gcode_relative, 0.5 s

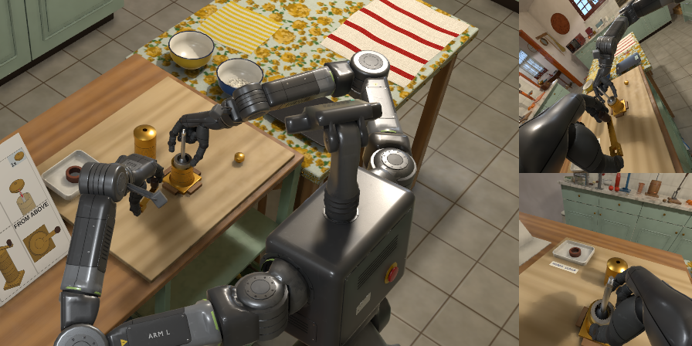R 509 -103 108, 0 47 -88, 100 0 0, 34, tips 16 13 124, 15 80 126, 6 44 65, -10 42 57, -22 41 52. L 403 137 240, 6 -20 -98, -29 93 -21, 68, tips 16 -6 124, 24 -93 126, 6 -85 125, -10 -43 56, -22 -42 51. Base. Camera -418 1008 1571, 37 -58 -72, -78 -61 9

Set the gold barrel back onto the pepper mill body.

T1 G91 G1 X21.7 Y-0.3 Z107.7 A-3.5 B-0.3 C1.4 S56.8
T1 M100 (thumb) -0.1 -9.0 0.0
T1 M100 (index) 0.0 8.5 0.1
T1 M100 (middle) 0.0 0.8 5.7
T1 M100 (ring) 0.1 -1.1 4.6
T1 M100 (little) 0.3 -1.1 4.5
T2 G91 G1 X0.0 Y0.0 Z0.0 A0.0 B0.0 C0.0 S53.4
T2 M100 (thumb) -0.9 -0.1 0.9
T2 M100 (middle) 1.1 -0.5 -0.4
